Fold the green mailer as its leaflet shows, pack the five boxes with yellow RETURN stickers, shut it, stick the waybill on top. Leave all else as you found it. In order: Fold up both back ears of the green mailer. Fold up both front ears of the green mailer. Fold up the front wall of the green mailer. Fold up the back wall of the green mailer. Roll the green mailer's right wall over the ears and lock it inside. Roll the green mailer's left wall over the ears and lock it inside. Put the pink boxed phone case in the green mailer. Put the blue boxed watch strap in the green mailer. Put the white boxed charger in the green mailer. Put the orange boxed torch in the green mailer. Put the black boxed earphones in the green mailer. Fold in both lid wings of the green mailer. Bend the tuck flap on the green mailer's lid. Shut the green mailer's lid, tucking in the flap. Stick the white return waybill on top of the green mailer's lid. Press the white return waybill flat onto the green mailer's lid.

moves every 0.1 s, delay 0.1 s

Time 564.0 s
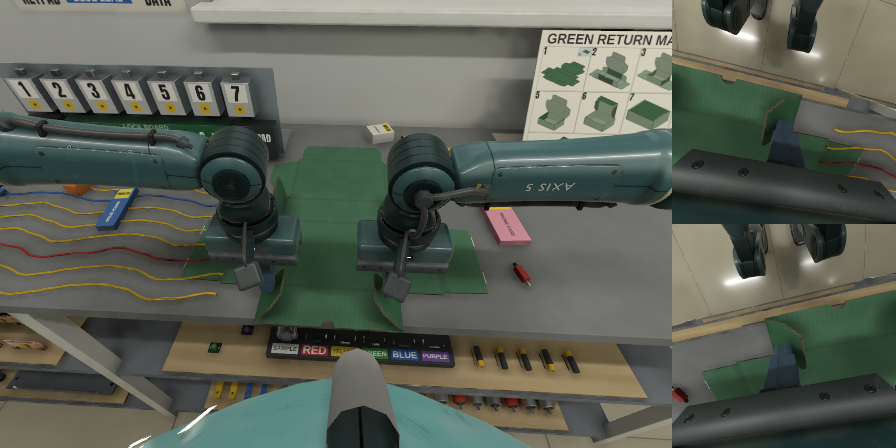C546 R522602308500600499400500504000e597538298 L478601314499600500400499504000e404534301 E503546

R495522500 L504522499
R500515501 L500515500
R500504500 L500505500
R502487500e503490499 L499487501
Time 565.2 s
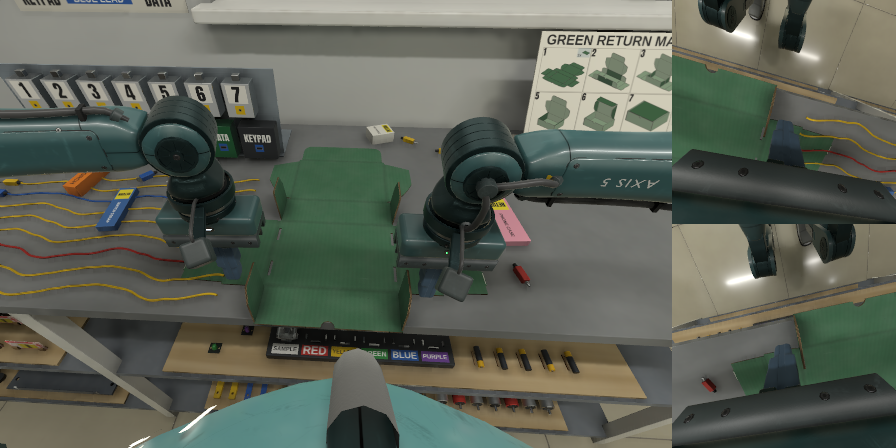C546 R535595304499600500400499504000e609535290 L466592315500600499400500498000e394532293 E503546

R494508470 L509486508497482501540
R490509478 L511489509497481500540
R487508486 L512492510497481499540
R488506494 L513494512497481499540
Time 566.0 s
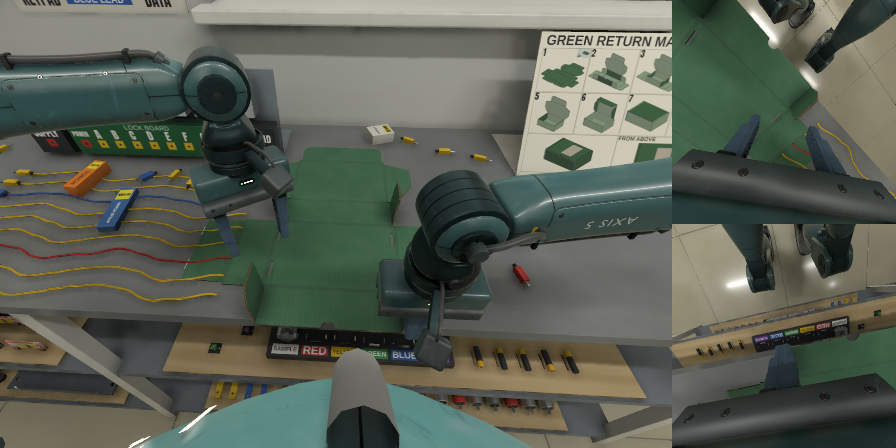C546 R529601293500600500400500504000e604538294 L476586324504600492415499447069e403528300 E503546

L516505512498481498500
L516507512498481498500
L516509512498482498500
L515511511499482498500
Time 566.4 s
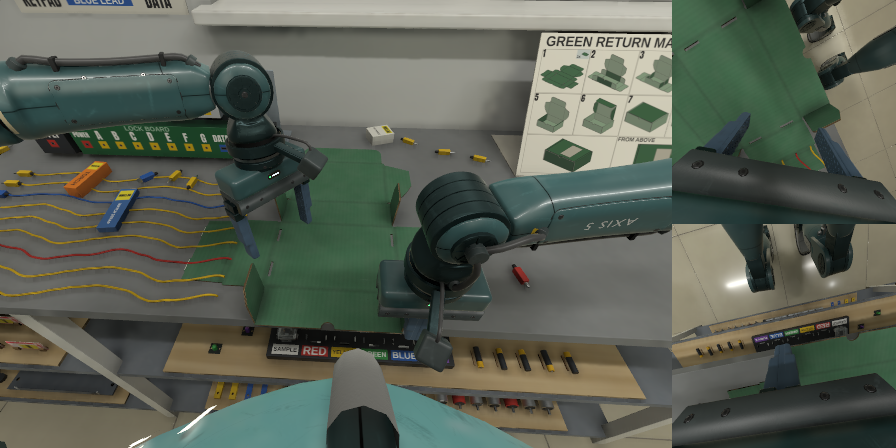C546 R529601293500600500400500504000e604538294 L483588329510599490433499426091e408529303 E503546

L514513511499482498500
L512515510499482497500e508504504
L511517509499482497500e506505503
L511518508499481497500
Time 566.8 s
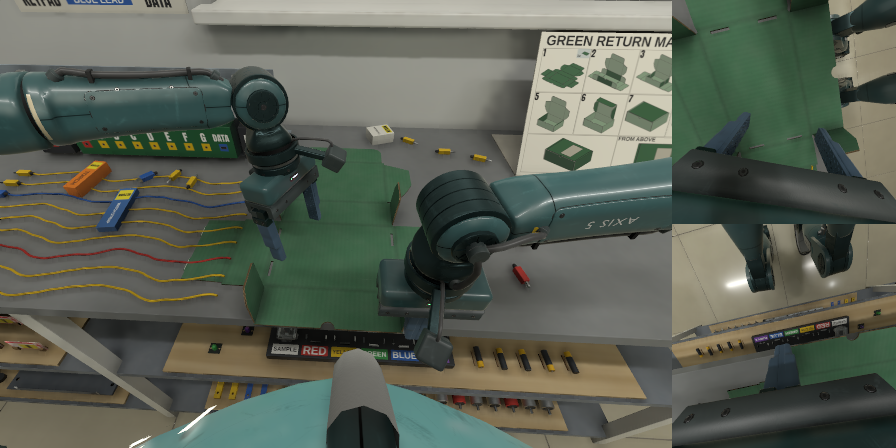C546 R529600293500600500400500504000e604537294 L488593333515598491454499411091e412531306 E503546

L510519507499481497500
L508521505500482497500
L507522504500482497500
L505523503500484498500
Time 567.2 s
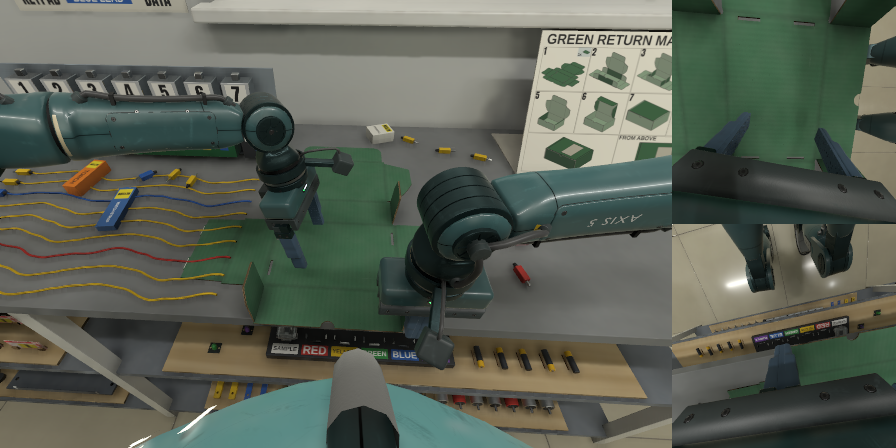C546 R529600293500600500400500504000e604537294 L492601336521598495480500402091e414535306 E503546

L504523503500487498500
L503523502500493499500
L501520501
L500515500500500500500
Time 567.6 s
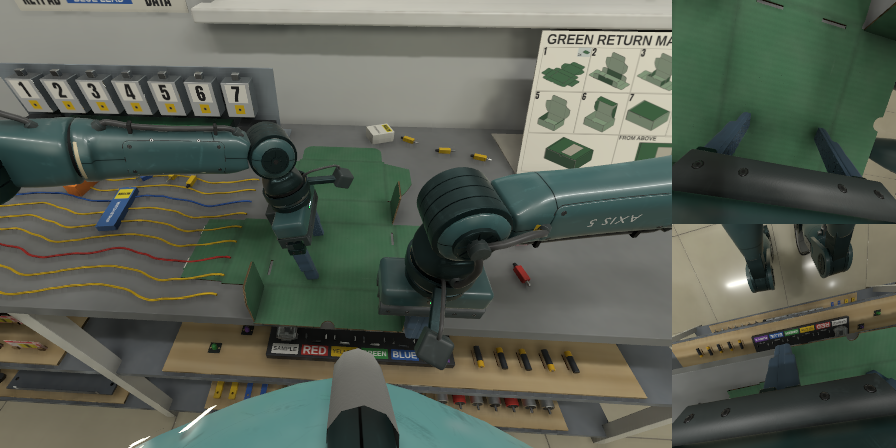C546 R529600293500600500400500504000e604537294 L494610337524597499495500400090e414540307 E503546

L500515499499500500500
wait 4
R500500502
R500500503
hold
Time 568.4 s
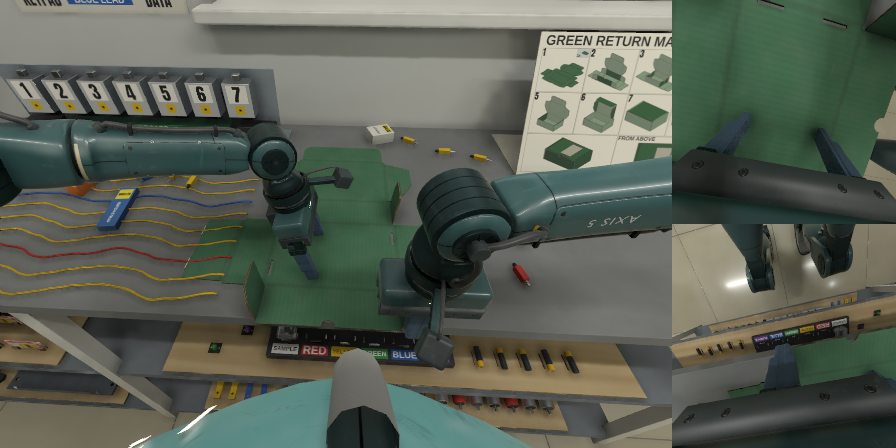C546 R529600293500600500400500504000e604537295 L494610338524597499495501400090e414540307 E503546

hold
hold
R501497511500501500500
R503493521500502500500
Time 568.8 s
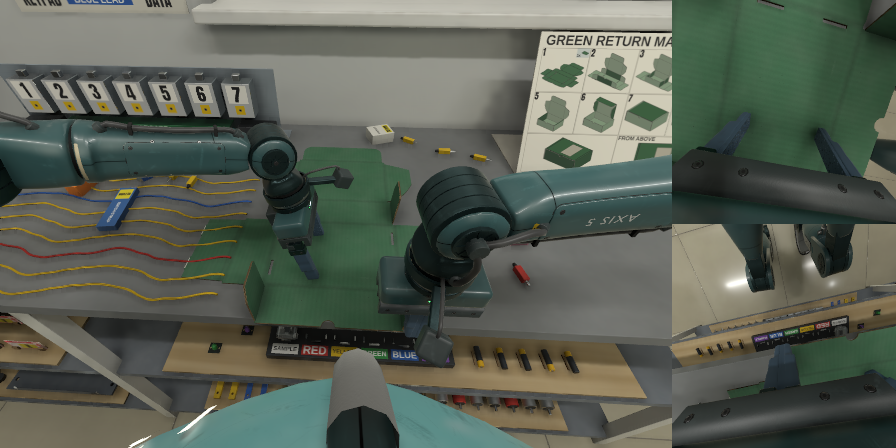C546 R529600294500600500400500504000e604537295 L494610338524597499495501400090e414540307 E503546

R503488527
R503484528
R503486535
R503491540
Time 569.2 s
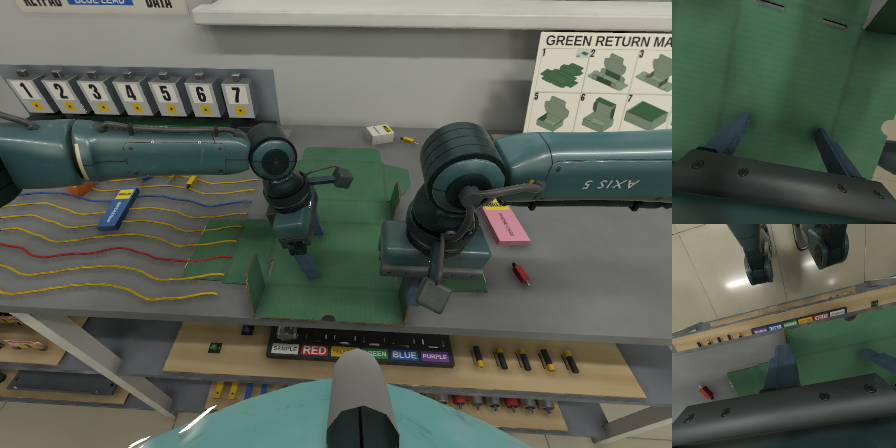C546 R530593304499600499400500506000e604535294 L494610338524597500496501400090e414540308 E503546

R503500542e493496504
R503508540
R504515534
R504519527500500499500
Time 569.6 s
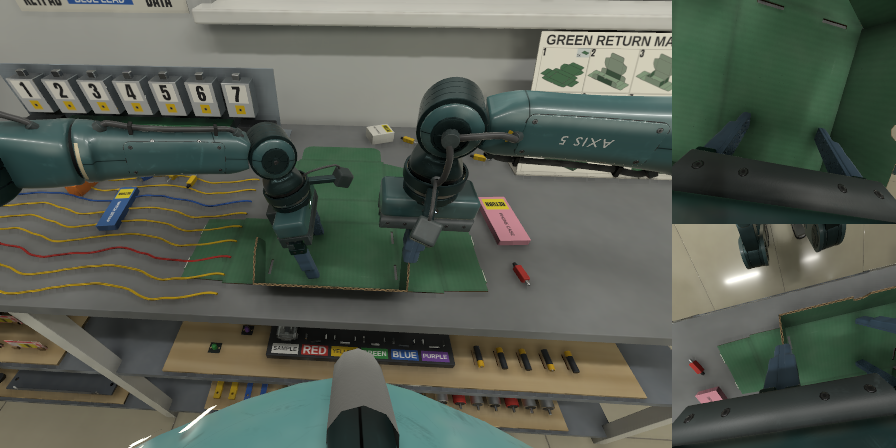C546 R530591320499600500400499506000e602532295 L494609338524597500496501400090e414540307 E503546

R503519517
R501515508
R501504504
R501493508
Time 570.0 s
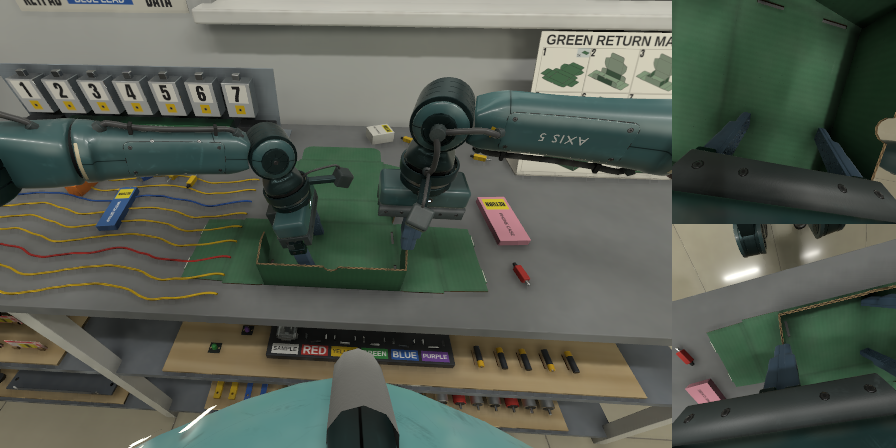C546 R531594326500600501400500506000e600534297 L494609338524597500496501400090e414540307 E503546

R502486523501500500500
R503484537504500500500
R503489548505500500500
R504493554505500499500
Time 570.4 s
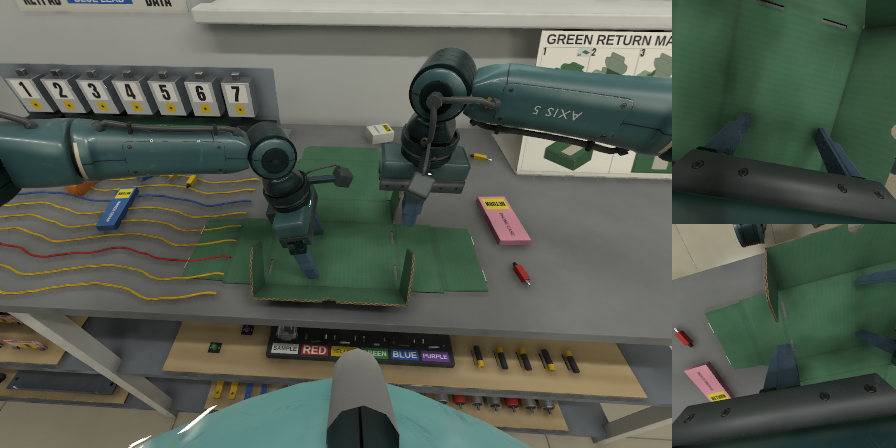C546 R532588337500600504400500506000e598532298 L494609338524597500496501400090e414540307 E503546

R504498557504500499500
R504501558505500499500
R504503556505500500500
R504504553505500500500
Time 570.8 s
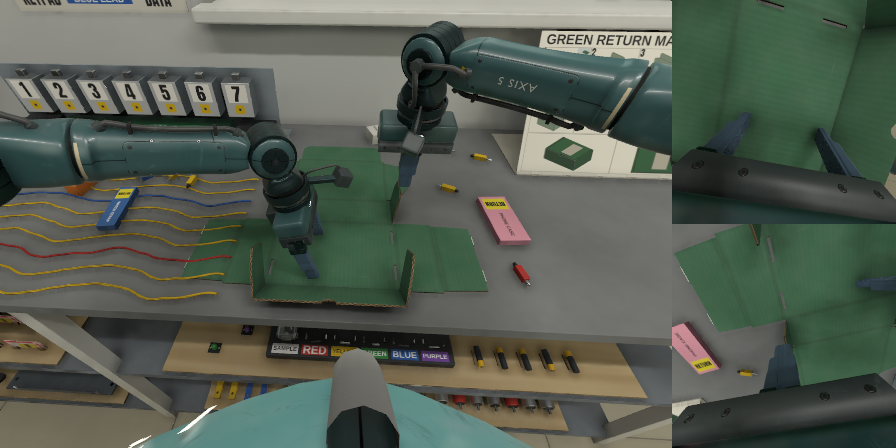C546 R533587360501600510400500506000e588532302 L494609338524597500496501400090e414540307 E503546

R504510545
R503518535
R501523521
R500523510
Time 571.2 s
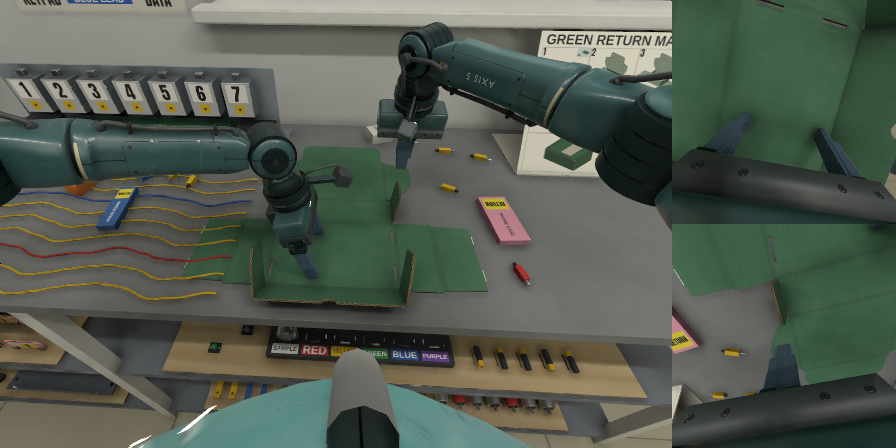C546 R534592377500599513400500506000e575535306 L494609338524597500496501400090e414540307 E503546

R500516504501500499500
R500508502
hold
hold
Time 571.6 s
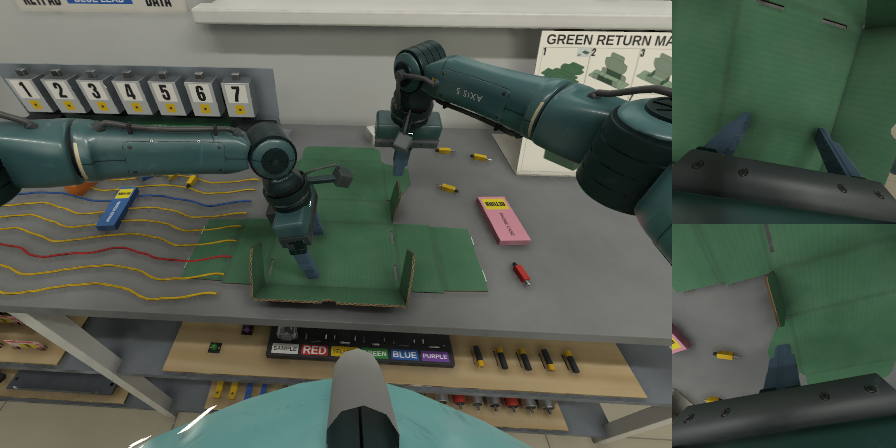C546 R534596378501599514400500506000e573538307 L494609338524597500496501400090e414540307 E503546

hold
hold
R500502501
R500503501
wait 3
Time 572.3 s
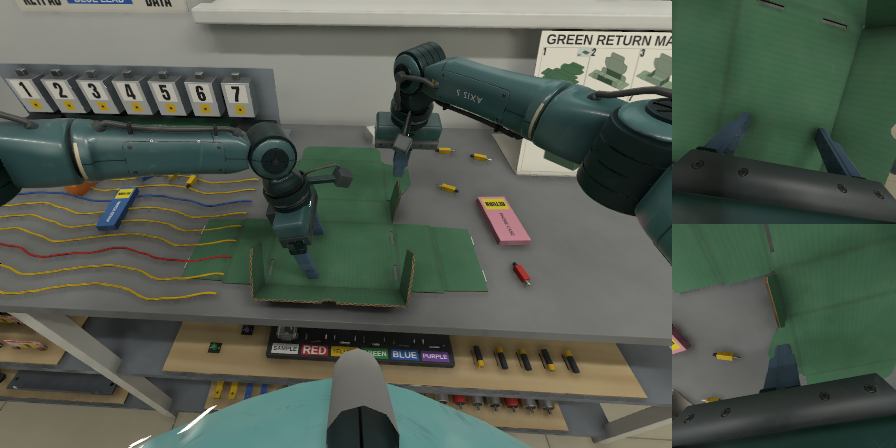C546 R534597378501599514400500506000e573539307 L494609338524597500496501400090e414540307 E503546

R499505495500499501500
R498508489
R499506488
R499500490
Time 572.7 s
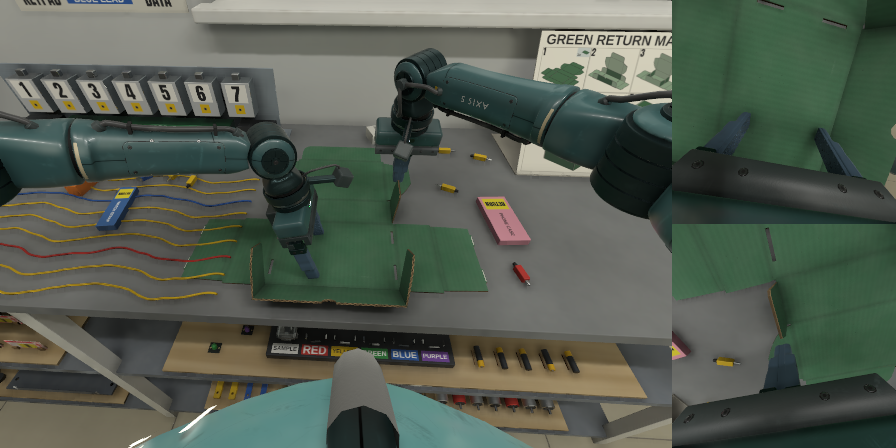C546 R534599375500599514400500505000e576539306 L494609338524597500496501400090e414540307 E503546

R499493489
R499489487
R498488483
R498488480501500500500
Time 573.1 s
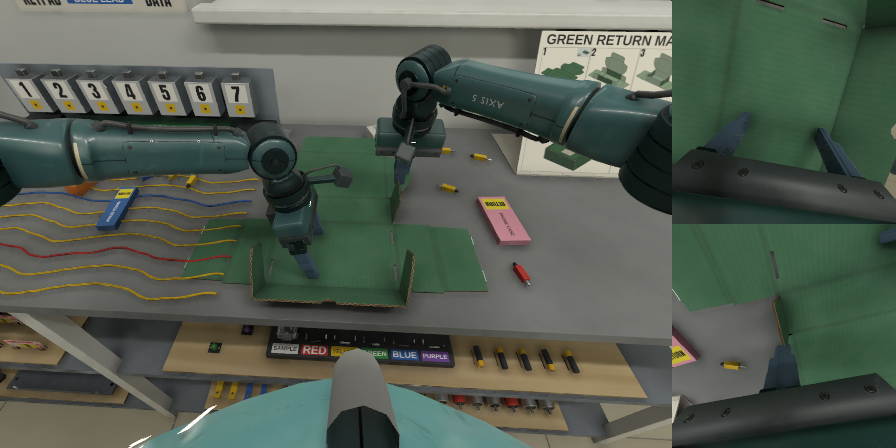C546 R534595369500599515400500505000e581537305 L494609338524597500496501400090e414540307 E503546

R498490477504500500500
R498493476508499500500
R498497474509499499500e526491488
R498501474509500499500
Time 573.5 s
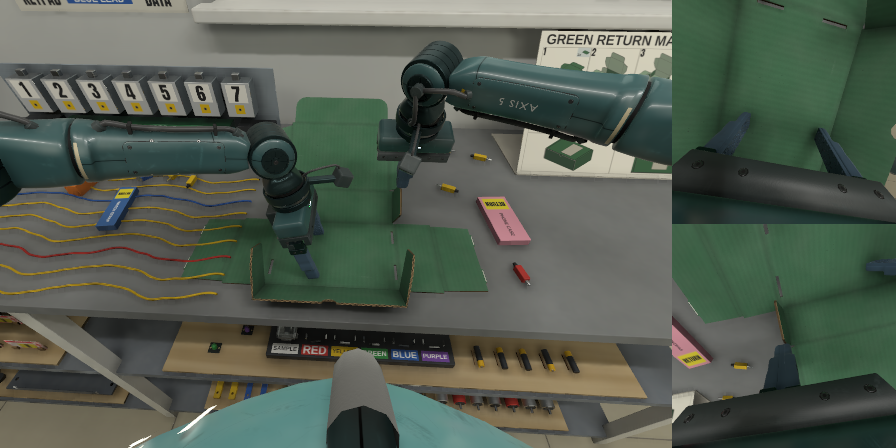C546 R533590360501597524400499505000e591534302 L494609338524597500496501400090e414540307 E503546

R498505475508500500500
R498508477507500500500
R499511480505500500500
R499513484
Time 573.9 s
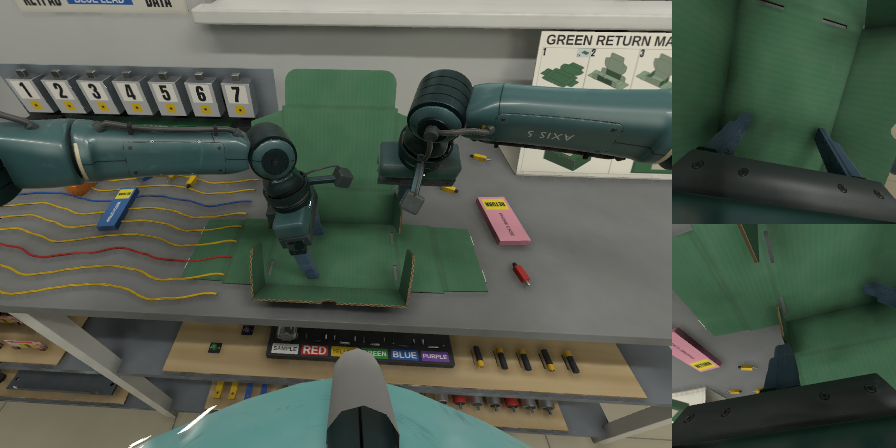C546 R532591350501593537400499505000e598532298 L494609338524597500496501400090e414540307 E503546

R500515488
R500516491
R500514496
R500511500499500499500
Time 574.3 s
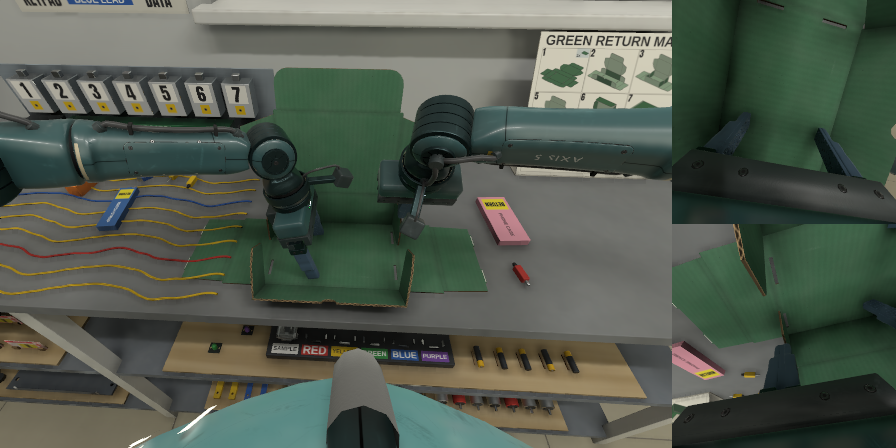C546 R532594344501593538400499505000e601533297 L494609338524597500496501400090e414540308 E503546

R501509503
hold
R501509504
R501511502
R501513499 L499516499
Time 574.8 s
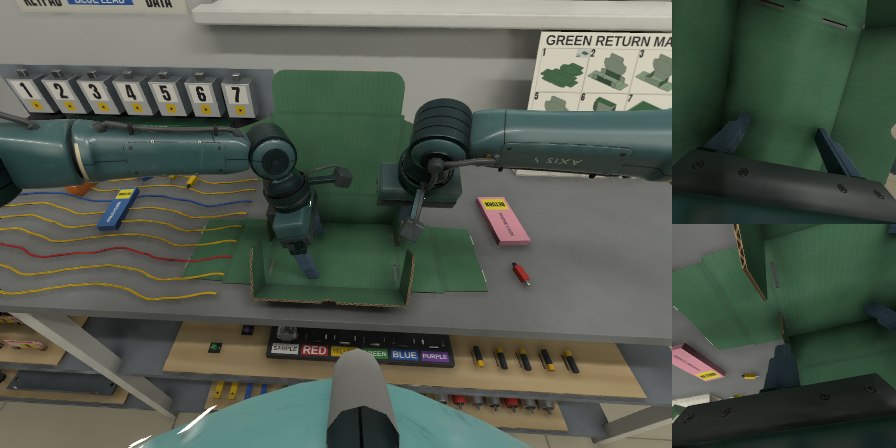C546 R532595344501593538400499505000e601534297 L494609338524597500496501400090e414540308 E503546

R501513500
L499517499
hold
hold
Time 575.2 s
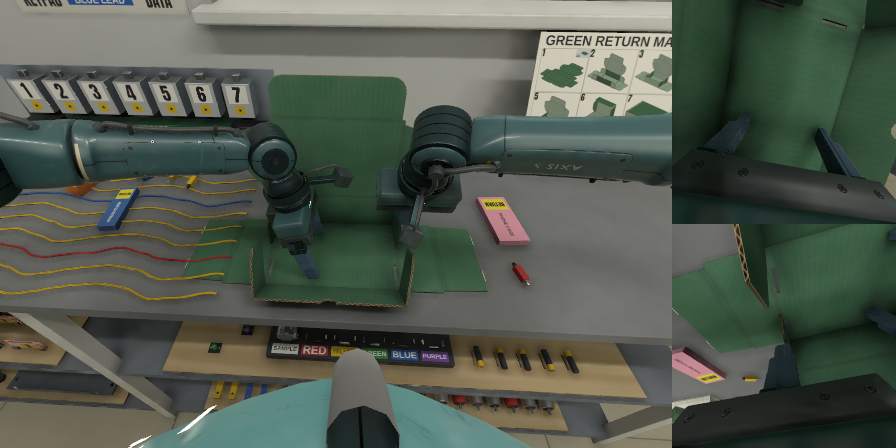C546 R532596343501593538400499505000e601534297 L494609338524597500496501400090e414541308 E503546

R501512502
R501515500
hold
hold
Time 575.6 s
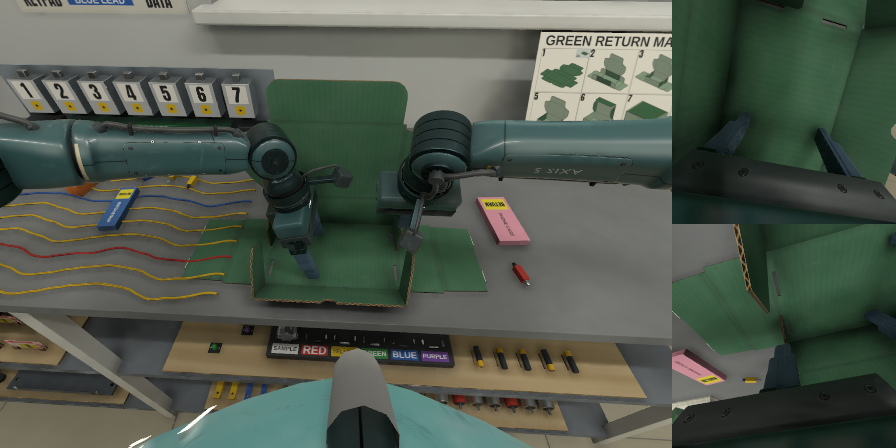C546 R532597342501592538400499505000e601535297 L494609338524597500496501400090e414541308 E503546

R501512503
hold
L499515499499501501486
L499504498e502496501
L498490497
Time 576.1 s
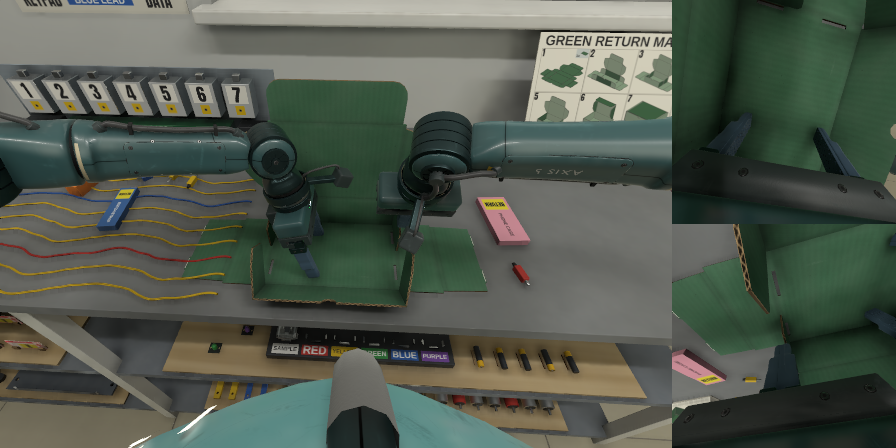C546 R532597342501592539400499505000e601535297 L494609338524597500496501400082e414540308 E503546

L496469494499500502500
L492453492500500502500
L485453487500501503500
L477460482500501504500
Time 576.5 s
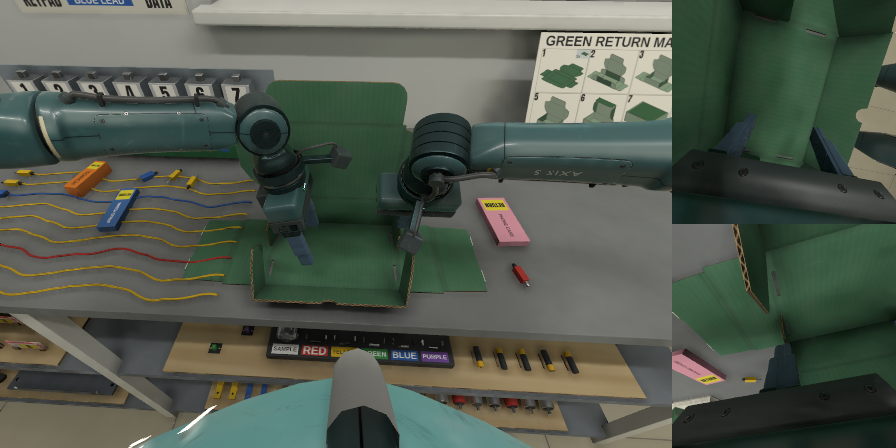C546 R532597342501592539400499505000e601535296 L491596335522598499496500400076e412534306 E503546

L467472477500500504500e472480480
L461487475499500504500e469489477
L465506481499500504500
L474518491499500504494
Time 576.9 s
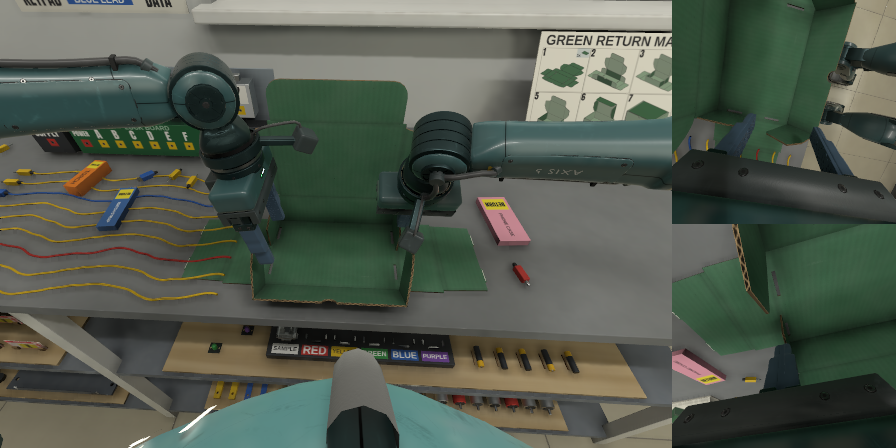C546 R532597342501592538400499505000e601535296 L477586325516599500496500400076e401526298 E503546

L486518504
L496510515500501501488
L501504521
L501503523500500500492
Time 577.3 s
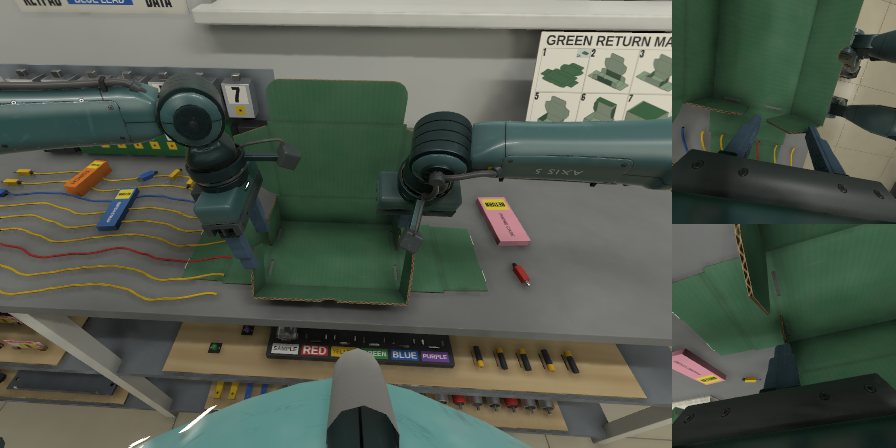C546 R532597342501592539400499505000e601535296 L472591327514599499495500400063e397529296 E503546

L501506524
L502509523500500500495
L501511521
L501513517
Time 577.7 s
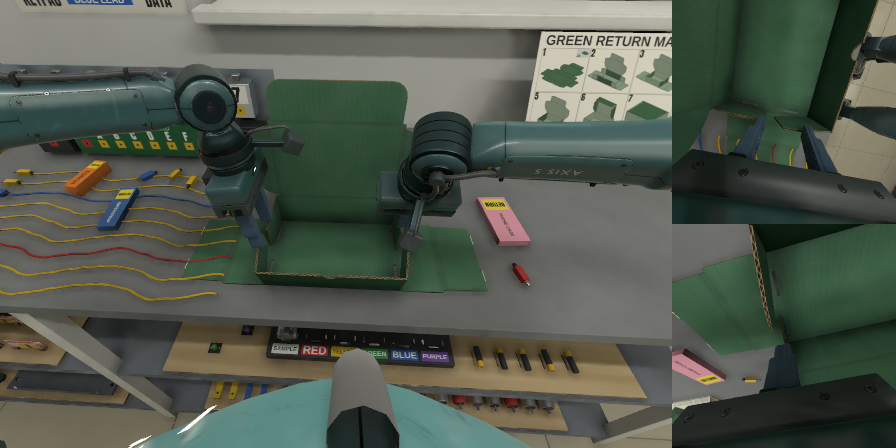C546 R532597342501592539400499505000e601535296 L473592336514599499495499400050e401530299 E503546

L501514512
L502515507
L502515502
L501515499e501503501
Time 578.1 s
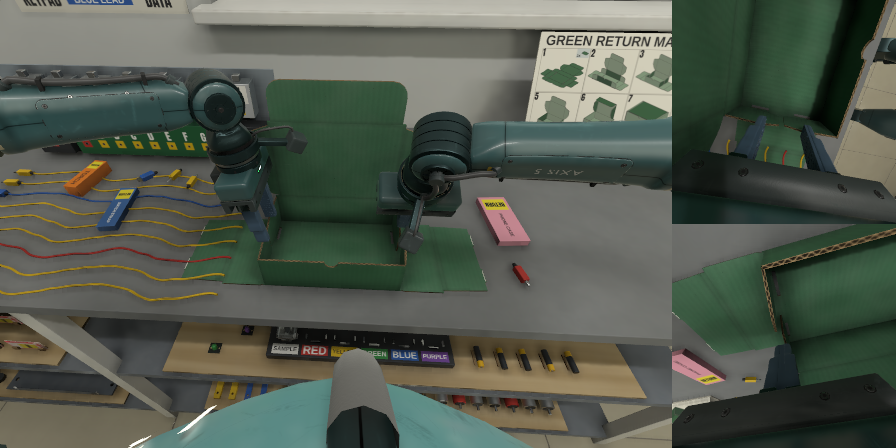C546 R532597342501592539400499505000e601535296 L473595341514599499495500400049e403532301 E503546

L501515498e501502501
hold
hold
hold
R501502502 L501516497
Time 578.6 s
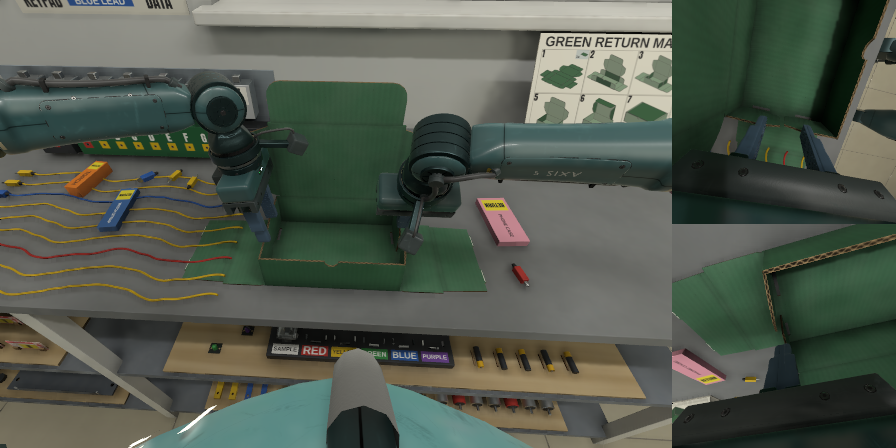C546 R532597342501592539400499505000e601535296 L473595341514599500496501400048e403532301 E503546

R504493501 L501518497
R518491499494500500500
R533495496489500501500 L500519497
R545506495487500501500
